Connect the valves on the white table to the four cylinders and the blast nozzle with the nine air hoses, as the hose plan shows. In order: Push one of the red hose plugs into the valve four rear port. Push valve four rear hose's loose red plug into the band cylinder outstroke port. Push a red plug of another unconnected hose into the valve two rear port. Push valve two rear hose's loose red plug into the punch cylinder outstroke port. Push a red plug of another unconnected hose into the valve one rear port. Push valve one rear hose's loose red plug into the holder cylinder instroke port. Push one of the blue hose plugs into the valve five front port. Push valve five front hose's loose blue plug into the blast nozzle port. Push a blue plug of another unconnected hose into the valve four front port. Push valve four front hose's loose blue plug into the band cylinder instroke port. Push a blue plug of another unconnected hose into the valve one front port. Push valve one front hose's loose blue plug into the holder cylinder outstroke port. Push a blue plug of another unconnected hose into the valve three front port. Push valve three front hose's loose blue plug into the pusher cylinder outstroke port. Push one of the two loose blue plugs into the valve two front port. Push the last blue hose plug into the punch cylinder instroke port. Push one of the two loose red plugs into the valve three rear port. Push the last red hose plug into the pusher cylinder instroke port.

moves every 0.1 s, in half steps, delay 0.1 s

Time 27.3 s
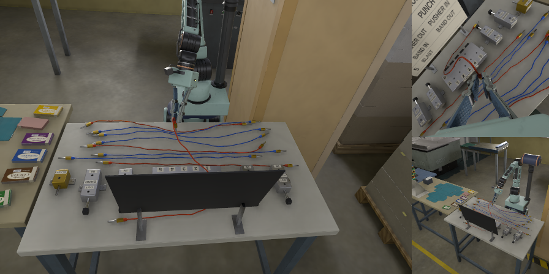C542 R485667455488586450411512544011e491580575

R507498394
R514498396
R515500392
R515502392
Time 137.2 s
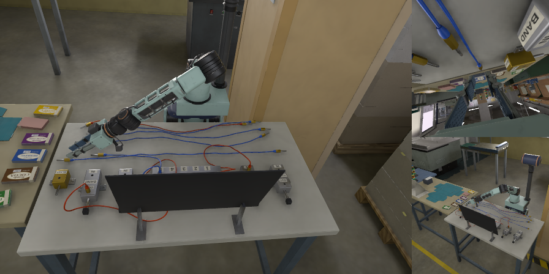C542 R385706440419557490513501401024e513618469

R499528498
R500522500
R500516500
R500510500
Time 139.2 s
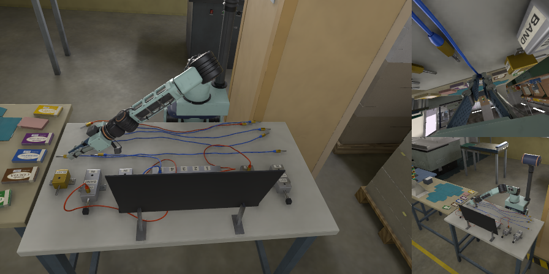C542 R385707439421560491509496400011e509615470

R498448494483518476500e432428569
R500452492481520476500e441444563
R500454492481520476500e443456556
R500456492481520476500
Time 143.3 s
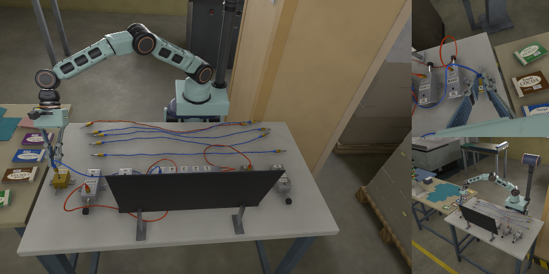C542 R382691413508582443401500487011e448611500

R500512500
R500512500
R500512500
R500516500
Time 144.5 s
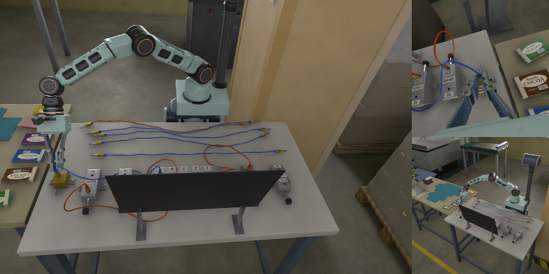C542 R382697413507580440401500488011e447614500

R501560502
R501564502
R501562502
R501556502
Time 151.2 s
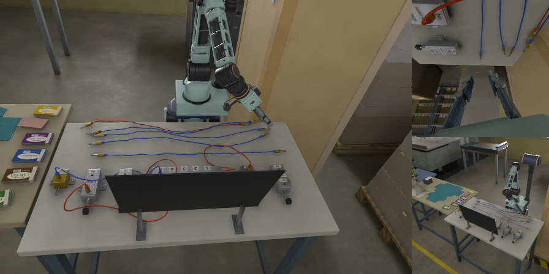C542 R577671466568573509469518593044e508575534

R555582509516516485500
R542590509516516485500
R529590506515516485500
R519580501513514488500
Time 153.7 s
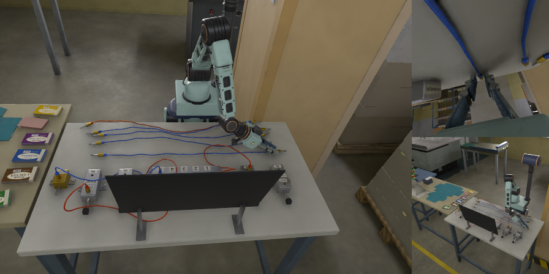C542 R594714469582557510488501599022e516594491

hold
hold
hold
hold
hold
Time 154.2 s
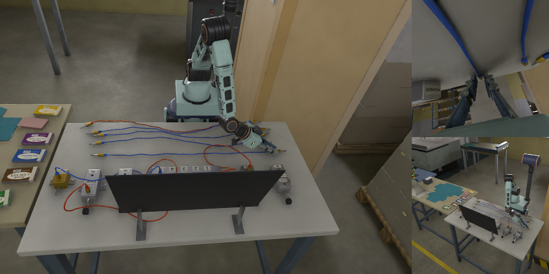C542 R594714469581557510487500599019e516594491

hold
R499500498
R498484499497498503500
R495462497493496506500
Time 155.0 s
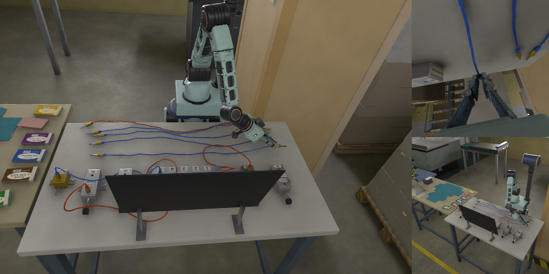C542 R591702468576564510482507598010e515585505

R446416478479480521500
R445418476477480523500
R445418476477480523500
R445418476479480523500
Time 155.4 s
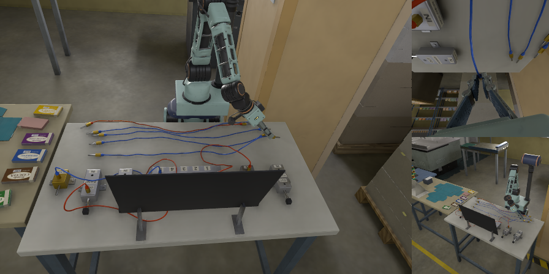C542 R580684463564577508466518592010e511577523

R443418475479480523500
R441420475479480523500
R436432472477480523500
R429452468477480523500
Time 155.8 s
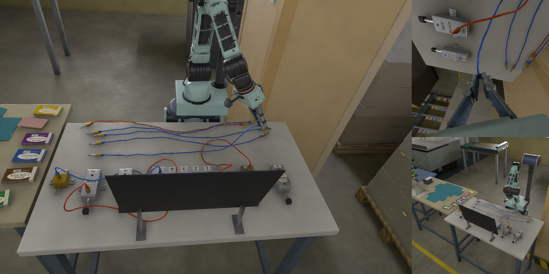C542 R567666458549587503450525583010e508575535

R417474463479482523500
R409490459479482523500
R407498458477480523500
R404502457477480523500
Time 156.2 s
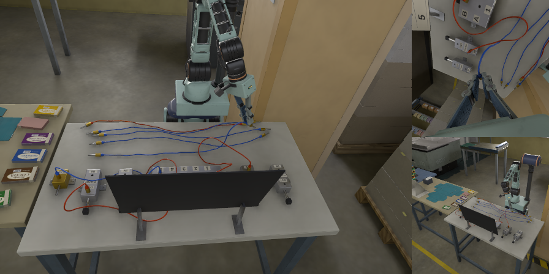C542 R550659451534594494434528570010e507574539

R405502458477482523500
R403500457477482523500
R405500458477482523500
R404500457477482523500
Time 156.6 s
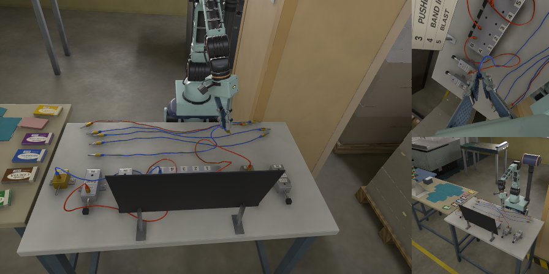C542 R529659441519596482420526554010e506574540

R407500458477482523500
R404500457476482524500
R405500458476482524500
R405504458477482523500
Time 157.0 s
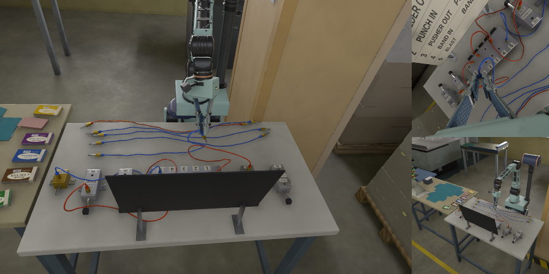C542 R510659433508595470411521540010e505574541

R414520462477482523500
R428540466477482523500
R452568478479484521500
R476588488484488517500
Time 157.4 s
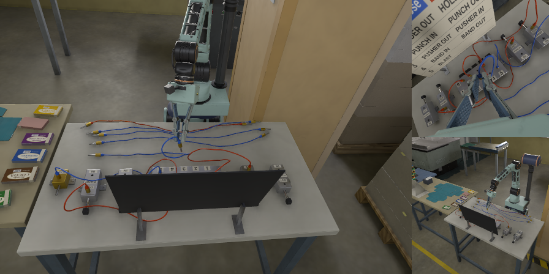C542 R491662425498589455404510524010e504574540

R492592494489492512500
R499586498492494509500
R500566500495496505500
R501546502497498503500e509504473
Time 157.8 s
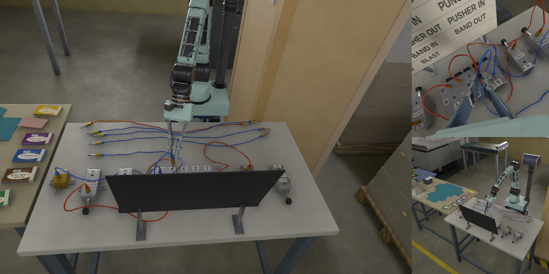C542 R486682422492583444401500514010e504575533

R501524502
R504508499
R498502501500500500500
R500500500
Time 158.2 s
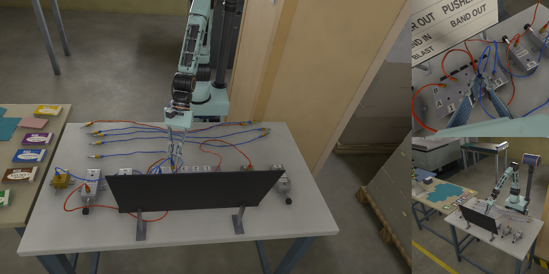C542 R486688422491582443401499513010e505576529

hold
hold
hold
hold
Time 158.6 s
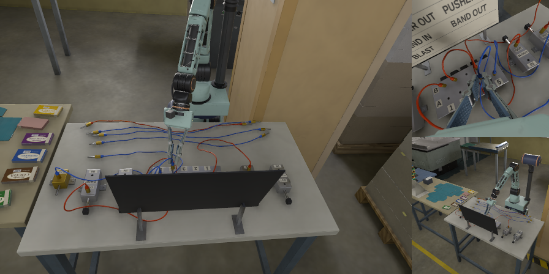C542 R486688422492581443401499513010e505576529

hold
hold
R495506504501500502500
R493512506502500506500
R495514504
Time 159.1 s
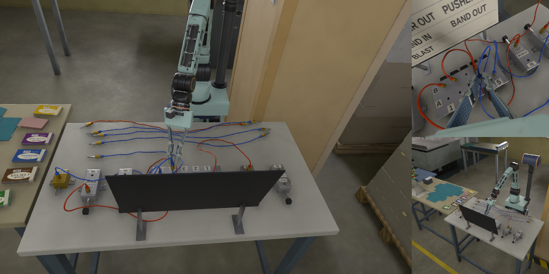C542 R485689423491582443401498513010e505576529

R500512500
R509508493
R520504488
R525500485
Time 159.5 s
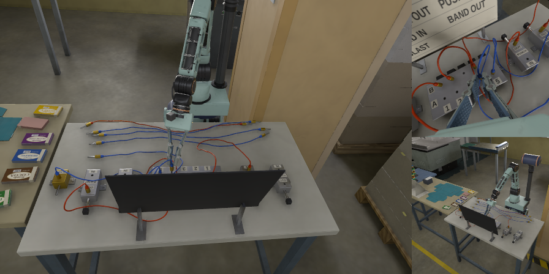C542 R485691423490582443401497513010e505576527

R523500485
R514500490
R503498497
R493496506
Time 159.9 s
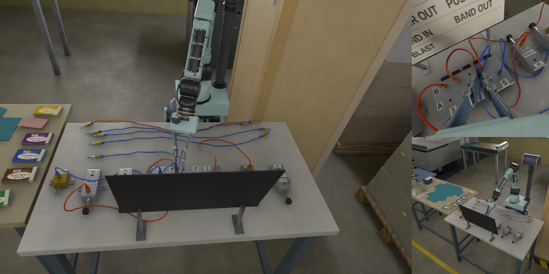C542 R490692420489582443401496513010e508577525

R485494513
R481492514
R480492512
R488496508
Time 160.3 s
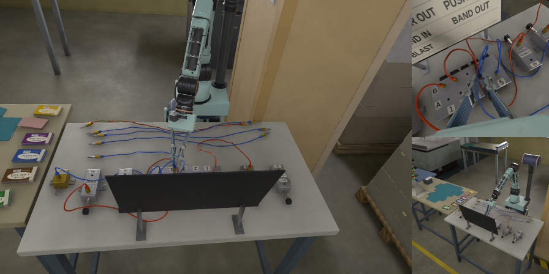C542 R488691421490582443401496513010e506576527

hold
hold
R499504498
R499508498
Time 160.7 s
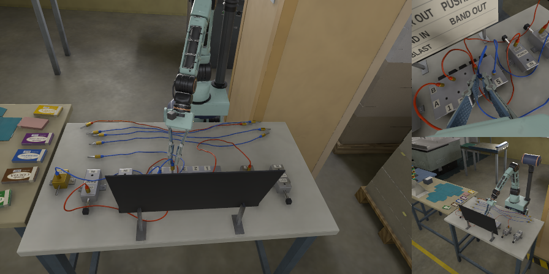C542 R486690423490582443401497513010e506576528

R501510498
R500512500
R500512500498500501500
R500512500
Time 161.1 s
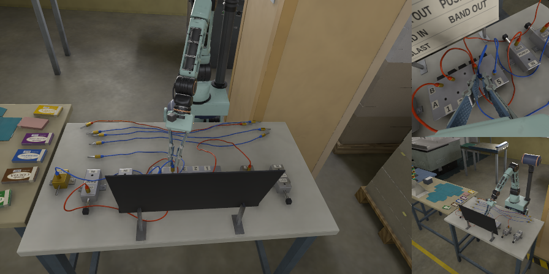C542 R486692422490582443401496513010e506576527

R500514500
R500518500
R500520500
R500526500
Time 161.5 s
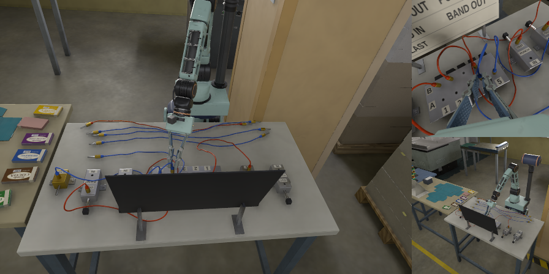C542 R486695422489581442401496513010e505577525

R500530500
R500532500
R501538502
R500544500
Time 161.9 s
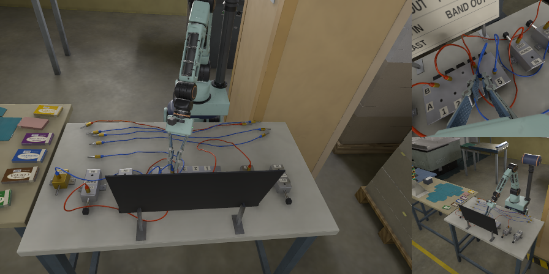C542 R486697422489580440401496513010e504577522

R502548499
R500546500
R500538500
hold
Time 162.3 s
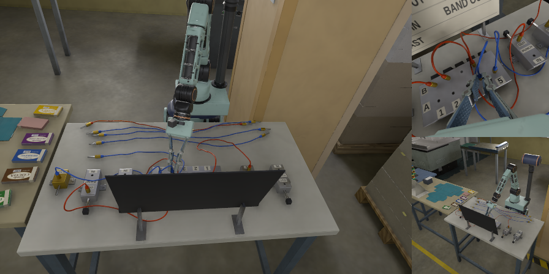C542 R486700422489579440401496513011e502578520

R500522500
R500510500
R500502500
R500496500
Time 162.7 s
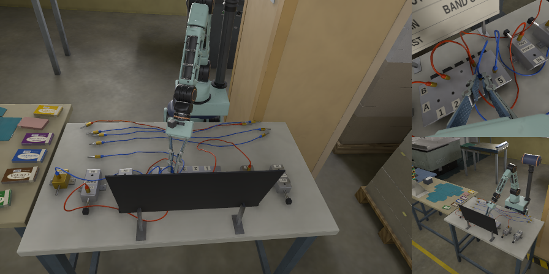C542 R486700422489580441401496513011e503578521

R500494500
hold
hold
R501500502500500500500
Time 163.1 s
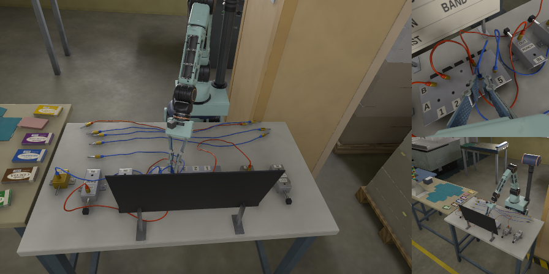C542 R486700422490581443401496513011e504578521

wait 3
R501500502500500500513
hold
hold
R500500500
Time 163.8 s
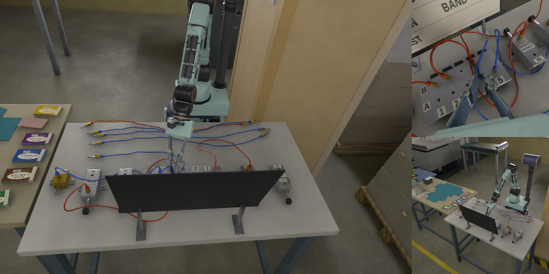C542 R486699422489581443401496513021e504578521

hold
R502486508
R503468518500500500516
R504452530501498502500
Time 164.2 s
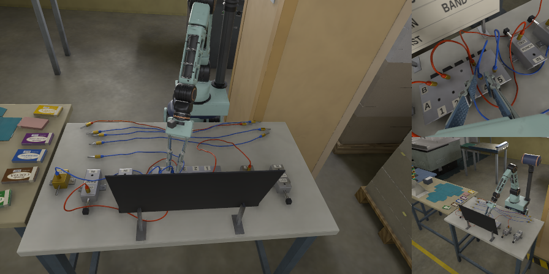C542 R486698423490581443401496513024e504577523

R504444536503496503500
R495444533509492508500
R480444524515486515500
R471448516520482519500
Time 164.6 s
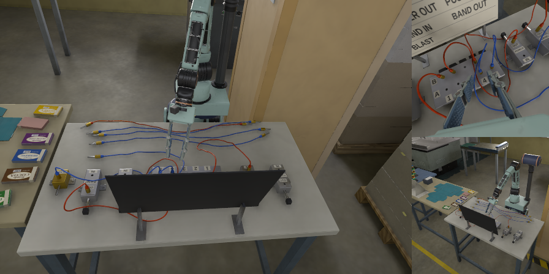C542 R486687430489583445401493509040e504575537

R470454513521480521500
R471458508521478521500
R471460508523478521500
R469464507523478521500
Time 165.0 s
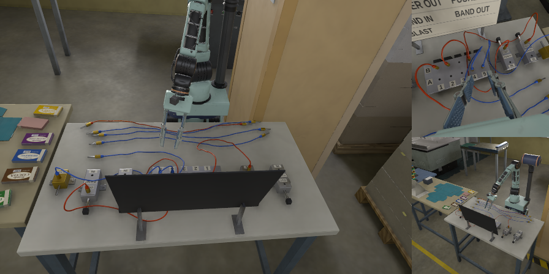C542 R480676433484588455403479492040e502574542

R465470508520478519500
R457480510520478519500
R451490512520478519500
R447496511521478521500
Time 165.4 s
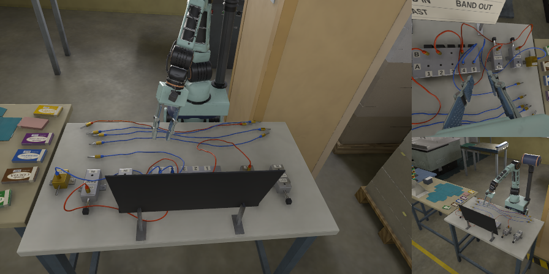C542 R472669435478592467410468472040e503574540

R445500511519478522500
R444502514519478522500
R444500514520480519500
R442500515521480521500
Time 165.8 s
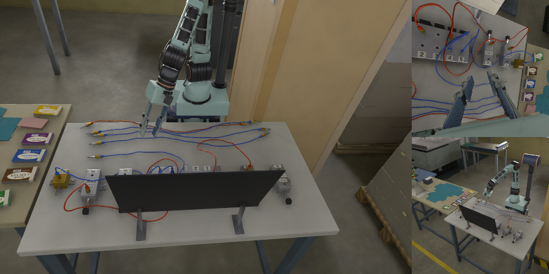C542 R462669438470592475420461454040e504575535

R444500514521478521500
R444500514521478521500
R444500514520480519500
R443500512518478520500
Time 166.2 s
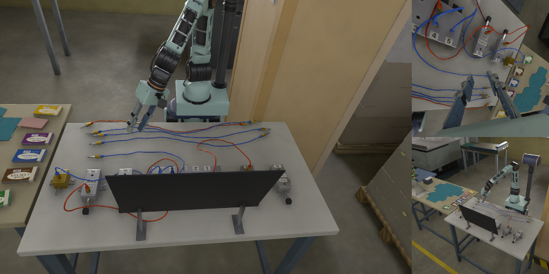C542 R448669441458589485437459434040e505576530

R443500512519478522500
R446502513521478521500
R449506512521480521500
R451514512521478521518
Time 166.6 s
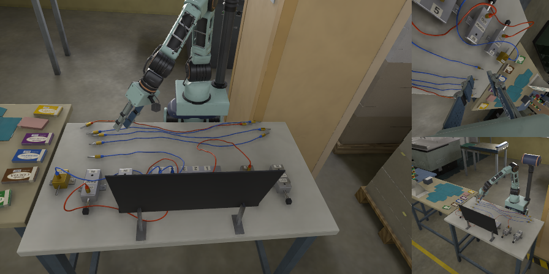C542 R437669444449585489453462421040e505576526

R459528510520478519500
R467538507520478519500
R474546505519478522500e520514459
R478550504519478522500e526518453
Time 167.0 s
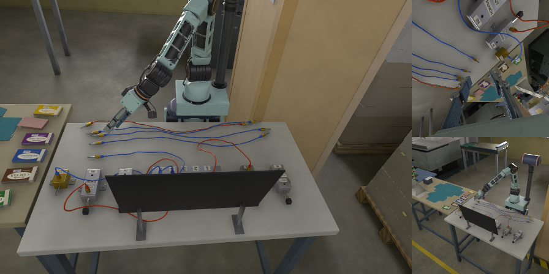C542 R427675447437577493475471408058e506578520

R478550504520478519500
R476550505520478519500
R477554507518478520500
R482554503518480520500
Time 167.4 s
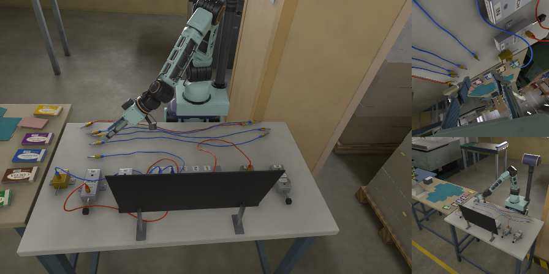C542 R421686448427568493494484401058e511582509

R488554501518482518500
R494548500515484515500
R497538503512488511500
R498524501506492507500
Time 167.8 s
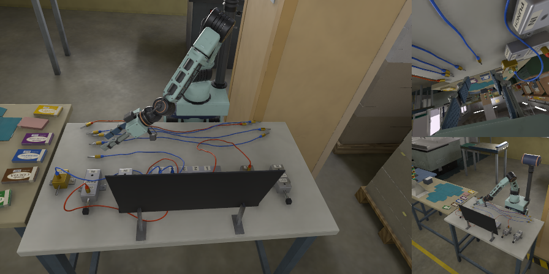C542 R418697448420559490510497401058e520592495

R500512500
hold
hold
hold
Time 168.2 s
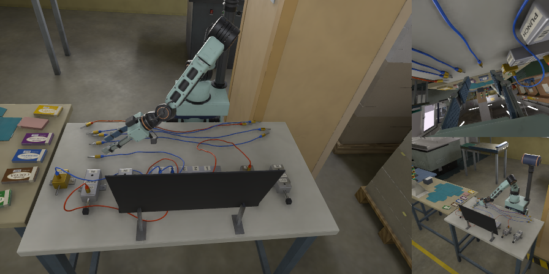C542 R418701448419557489513500401058e523596491

R491506496500498500464
R482516495501496502500
R477524492502496501500
R476528490502494499500
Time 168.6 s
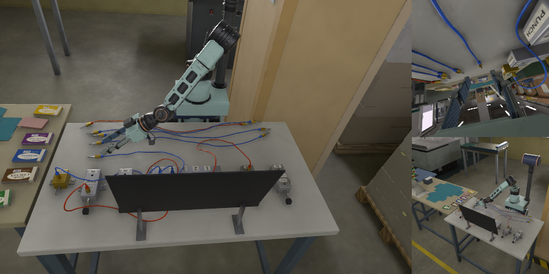C542 R416703448418556488515501401058e524598488

R484534494
R493536496
R499530496500498500500
R500524500
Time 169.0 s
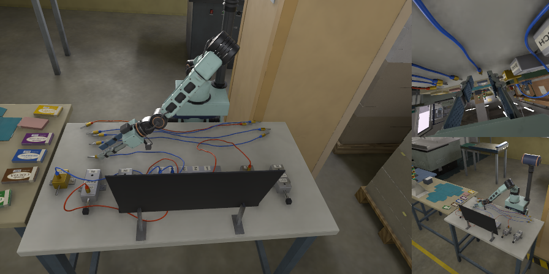C542 R413710446419557487517502402035e524605481

R499516502
R500512500
hold
hold
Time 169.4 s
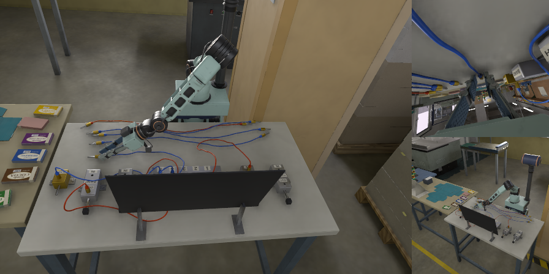C542 R413713447419557486518502402022e523607479

R500500500500500500478
hold
hold
hold
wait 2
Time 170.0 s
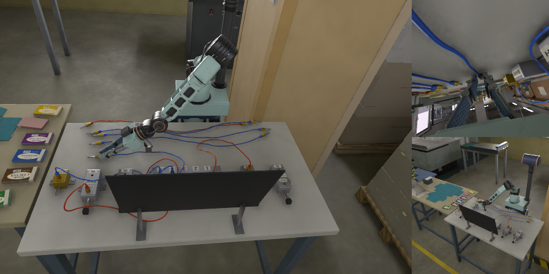C542 R413713447419557486518502402012e523607479

hold
hold
R500496500
R500480500497502497500
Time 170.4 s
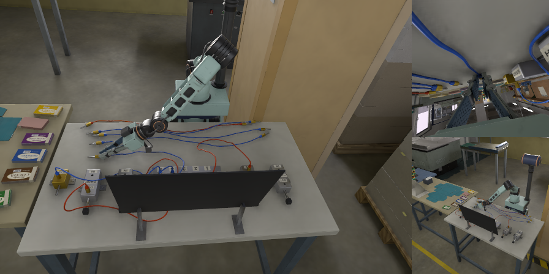C542 R413713447419557486518502402011e523607479

R500462500496506493500
R499448498492510486500e472444549
R498440494488514480500
R497442497487518477500
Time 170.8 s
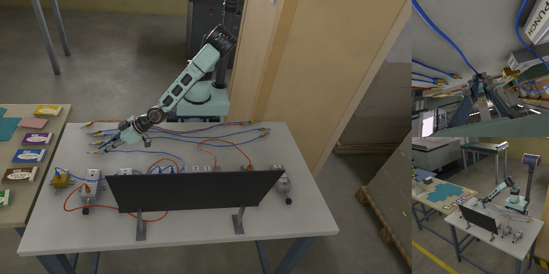C542 R413704446423562488512496401011e521600485

R498446494488518472500
R502450491486518473500
R499450490486520473500
R499452490486520473500
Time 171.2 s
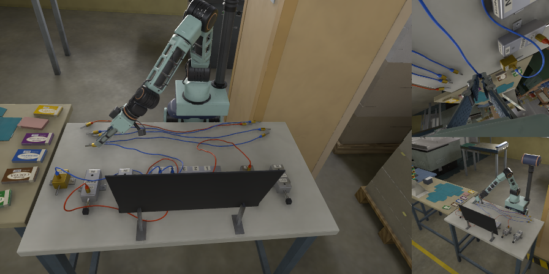C542 R412693445434575491496484401011e503585502

R500452492485518471500
R502452491484518471500
R501452489484520473500
R501452489486520473500
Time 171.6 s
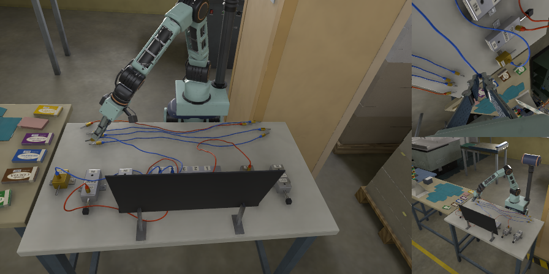C542 R412682443450586490477476406011e495582512

R499452490484518473500
R500450492484518473500
R499452490484520471500
R499452490486520473500
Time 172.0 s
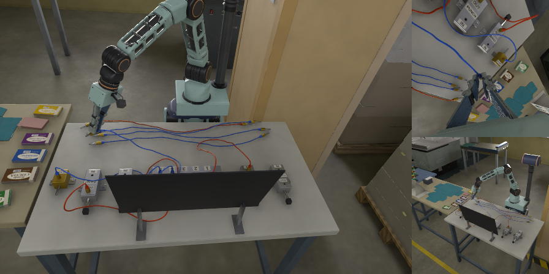C542 R412671441466593486459472413011e491581515

R499454490486518473500
R500458485484518473500
R498462480484520473500
R495476468486520473500
